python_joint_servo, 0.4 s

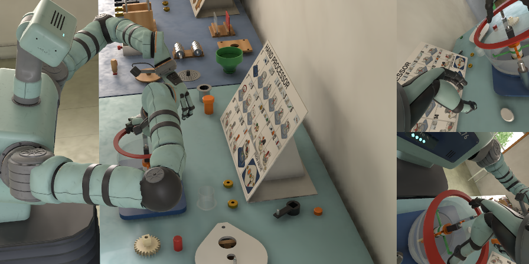R joints 98 54 -60 121 138 -78 -11, 360 -10 150, 7 1 -100, -50 87 -2, 81, tips 1 -18 96, 18 110 89, 4 111 91. L joints 79 79 -47 127 110 -74 40, 466 152 142, 0 0 -100, -64 77 0, 40, tips 13 -13 105, 20 -66 106, 5 -65 106. Torso joints 155. Base. Camera 349 -1395 1082, 9 83 -55, 99 -13 -4
right.servo_j([1.702, 0.938, -1.043, 2.116, 2.408, -1.365, -0.196])
right.gripper.move(0.081)
right.move_thumb(0.001, -0.018, 0.096)
right.move_index(0.018, 0.110, 0.089)
right.move_middle(0.004, 0.111, 0.091)
left.servo_j([1.373, 1.387, -0.812, 2.221, 1.914, -1.293, 0.702])
left.gripper.move(0.040)
left.move_thumb(0.013, -0.013, 0.105)
left.move_index(0.020, -0.066, 0.106)
left.move_middle(0.005, -0.065, 0.106)
torso.move(0.155)
base.move(0.000, 0.000, 0.000)

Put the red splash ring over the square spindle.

right.servo_j([1.643, 0.930, -1.057, 2.139, 2.330, -1.329, -0.213])
right.move_thumb(0.014, -0.051, 0.061)
right.move_index(0.024, 0.124, 0.075)
right.move_middle(0.002, 0.135, 0.070)
left.gripper.move(0.041)
left.move_thumb(0.013, -0.012, 0.105)
left.move_middle(0.005, -0.066, 0.106)
